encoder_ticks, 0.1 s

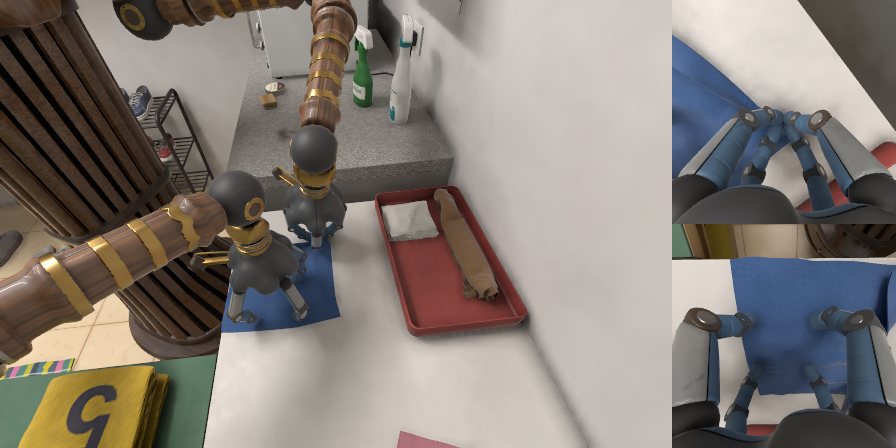R joints 50 87 -104 120 80 -80 2, 575 -185 839, 1 0 -100, 35 94 0, 100, tips 0 -60 178, 59 0 179, 0 59 179, -60 0 179. L joints 16 99 -114 98 103 -74 11, 593 -5 843, -15 12 -98, -41 90 17, 5, tips 0 12 180, 14 0 179, 1 -13 179, -15 1 180. Torso joints 260. Base. Camera 834 -444 1419, -26 62 -74, 94 33 -5
2613,3035,869,3408,2956,1143,2066,100,0,-60,178,59,0,179,0,59,179,-60,0,179,2226,3171,755,3160,3221,1204,2177,5,0,12,180,14,0,179,1,-13,179,-15,1,180,260,0,0,2048

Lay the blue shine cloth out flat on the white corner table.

2607,3033,864,3399,2960,1139,2063,100,0,-60,178,60,1,179,0,59,180,-61,1,180,2225,3171,756,3159,3222,1202,2177,0,0,6,179,9,0,179,0,-7,179,-8,0,179,260,0,0,2048
